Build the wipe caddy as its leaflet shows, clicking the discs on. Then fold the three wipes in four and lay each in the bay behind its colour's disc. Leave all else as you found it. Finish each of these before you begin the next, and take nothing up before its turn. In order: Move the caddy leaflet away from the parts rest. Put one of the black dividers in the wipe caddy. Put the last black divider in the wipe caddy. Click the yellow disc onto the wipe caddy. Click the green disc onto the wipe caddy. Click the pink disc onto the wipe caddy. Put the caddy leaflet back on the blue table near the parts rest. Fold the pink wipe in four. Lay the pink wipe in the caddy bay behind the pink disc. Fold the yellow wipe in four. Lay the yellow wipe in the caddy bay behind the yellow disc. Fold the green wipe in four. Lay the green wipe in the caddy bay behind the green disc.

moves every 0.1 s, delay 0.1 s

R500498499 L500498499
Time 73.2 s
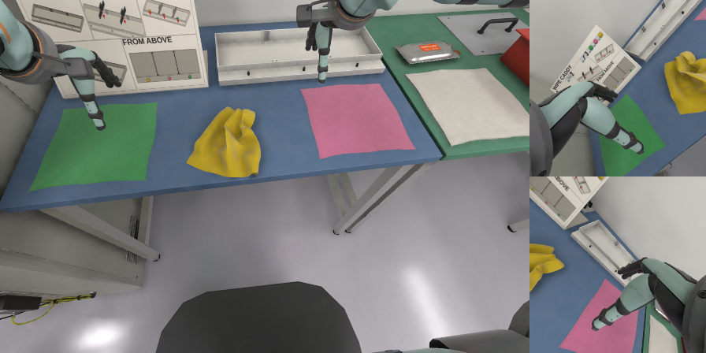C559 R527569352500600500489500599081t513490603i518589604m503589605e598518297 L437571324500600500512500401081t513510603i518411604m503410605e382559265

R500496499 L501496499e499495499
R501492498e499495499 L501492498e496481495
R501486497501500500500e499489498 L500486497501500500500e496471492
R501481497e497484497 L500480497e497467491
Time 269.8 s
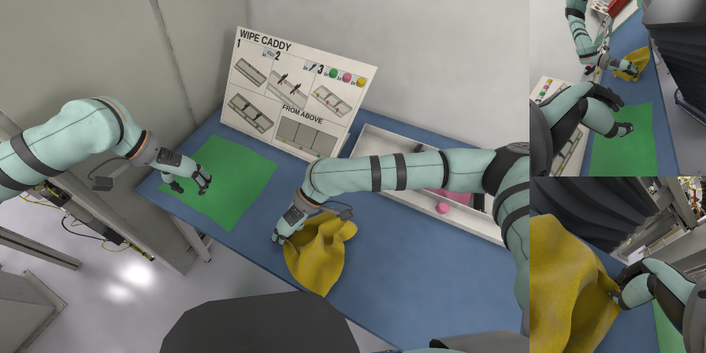C554 R517643301499600499419499442000t514535601i519547604m505546603e600573302 L463608314500600500400500493031t513482605i520439605m505439605e385572269

Rt502518492i498488495m499489495
Rt501517493i497489496
Rt501515494m500491496
R501503499t501513495i498490497m501492497
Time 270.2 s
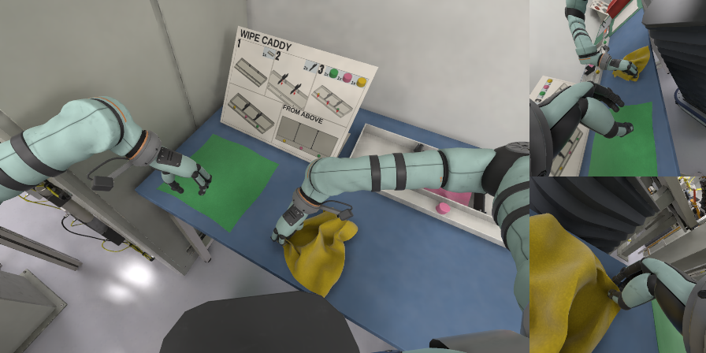C554 R517643301499600499419499442000t514534602i520546604m504544604e600573302 L463608314500600500400500493031t513482605i520439605m505439605e385572269

Rt501512496i498491497m501493497
R501503499t500511496
R502502499t500511496
Rm499493497
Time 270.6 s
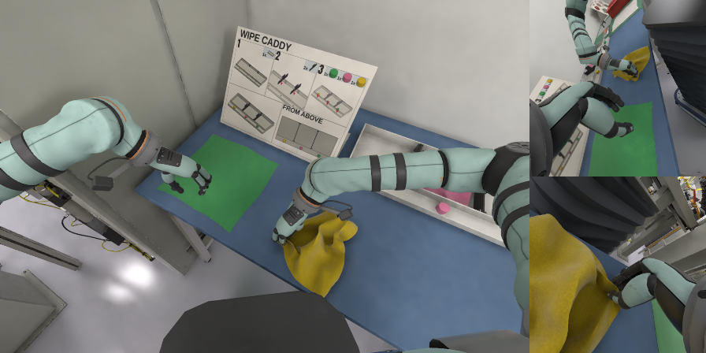C554 R517643301499600499419499442000t514534602i519545605m505544604e600573302 L463608314500600500400500493031t513482605i520439605m505439605e385572269

R501500499
R501497499t500511496i499492497
R501493499
R501488499
R500484499
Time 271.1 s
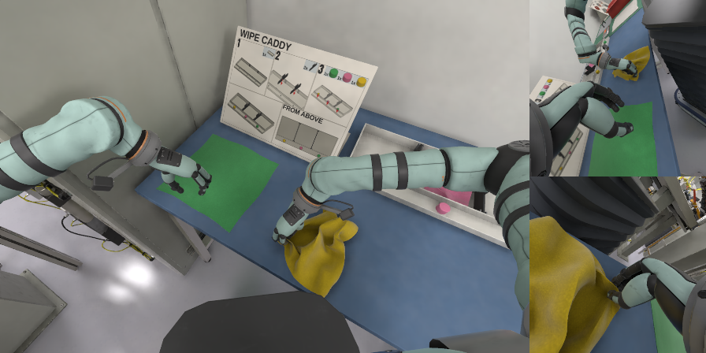C554 R517641301499600499419499442000t514533603i520545605m505544605e601571301 L463608314500600500400500493031t513482605i520439605m505439605e385572269

R500484499
R500487499
R500492499t500511496
hold
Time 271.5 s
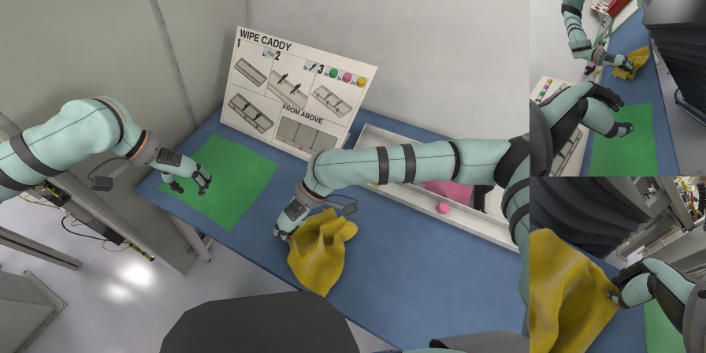C554 R517635301499600500419499442000t515533603i520545605m505544605e602568302 L463608314500600500400500493031t513482605i520439605m505439605e385572269

hold
hold
hold
R495497509500507500500
R491495519500514500500
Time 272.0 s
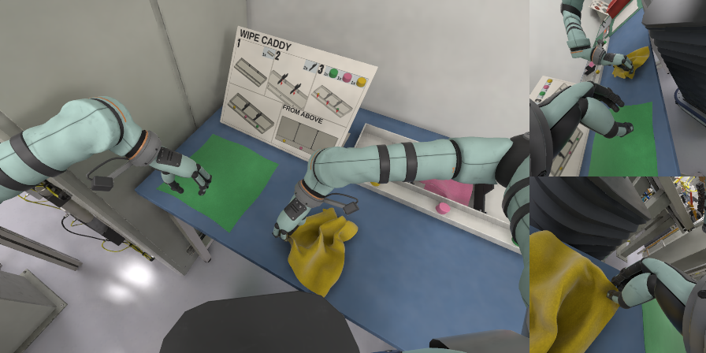C554 R517635301499600499418499443000t515533603i520545605m505544605e601567302 L463608314500600500400500493031t513482605i520439605m505439605e385572269

R488495524500517500500
R487495527501519499500
R488494528501520499500
R488494529501520500500
